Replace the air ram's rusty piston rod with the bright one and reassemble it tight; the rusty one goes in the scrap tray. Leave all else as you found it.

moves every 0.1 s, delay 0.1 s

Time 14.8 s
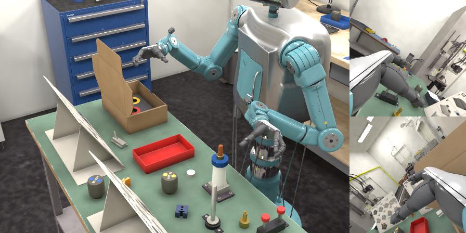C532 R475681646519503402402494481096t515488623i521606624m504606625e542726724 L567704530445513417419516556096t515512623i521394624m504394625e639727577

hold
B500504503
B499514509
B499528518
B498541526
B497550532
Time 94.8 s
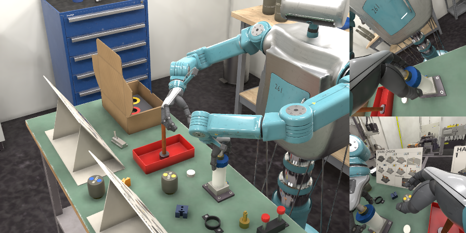C532 R505706569543565438418500443050t515514624i521579625m504579625e525695680 L538727544500600500442500419069t517494625i520410625m504412625e587668510

L500487500500499500500t498503500i501499500e502490497
L500476500500496500500m500497500e503484494
L500464500500491500500e507480489
L501456500500488500500e510478486
L503453499501486501500e513475483
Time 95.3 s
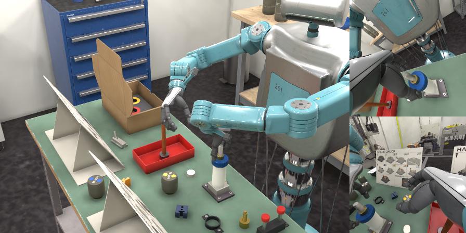C532 R505706569543565438418500443050t515514624i521579625m504579625e525695680 L538713544500600500451499413073t516497625i521409625m504409625e590660506

L508458498501485502500
L518472495502485505500
L527485492502485509500
L532493490503486511500
L534497491503487511500
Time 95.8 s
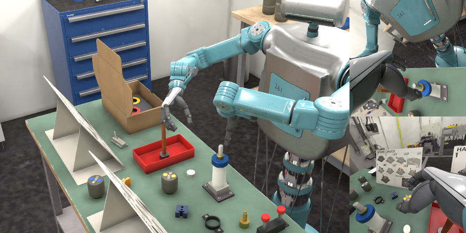C532 R505706569543565438418500443050t515514624i521579625m504579625e525695680 L548699541487599501477498403073t516497625i521409625m504409625e609653489

L534498492503487510500
L533498491503486510500
L533498491503486511500e559501483
L533498492502487511500e560500488
L532498493502488510500
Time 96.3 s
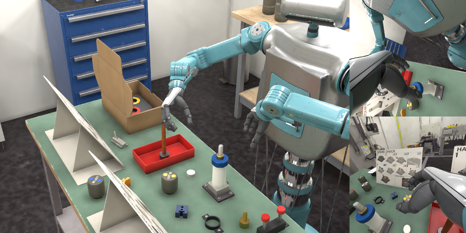C532 R505706569543565438418500443050t515514624i521579625m504579625e525695680 L565698536467594499503500400073t516497625i521409625m504409625e640654478

L527499494502490508500
L520500495502493506500
L512499497501495504500
hold
hold
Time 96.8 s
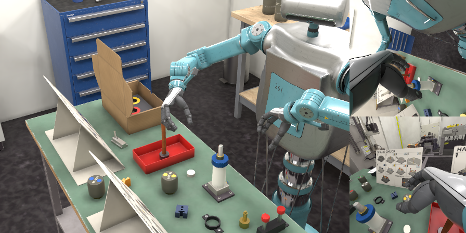C532 R505706569543565438418500443050t515514624i521579625m504579625e525695680 L574697534457590496516504401073t516497625i521409625m504409625e657656477

hold
hold
hold
hold
hold
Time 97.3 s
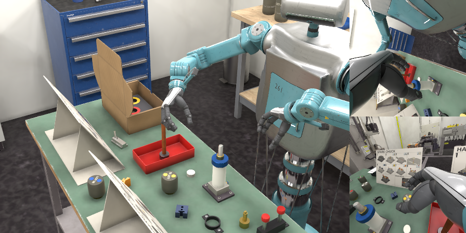C532 R505706569543565438418500443050t515514624i521579625m504579625e525695680 L574697534457590497516504401073t516497625i521409625m504409625e657656477

hold
hold
hold
hold
hold
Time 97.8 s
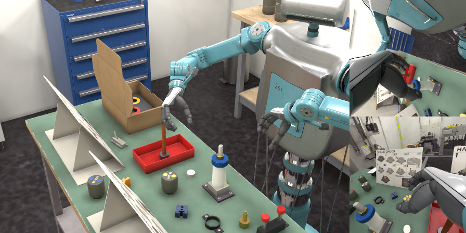C532 R505706569543565438418500443050t515514624i521579625m504579625e525695680 L574697534458590497516504401073t516497625i521409625m504409625e657656477

done
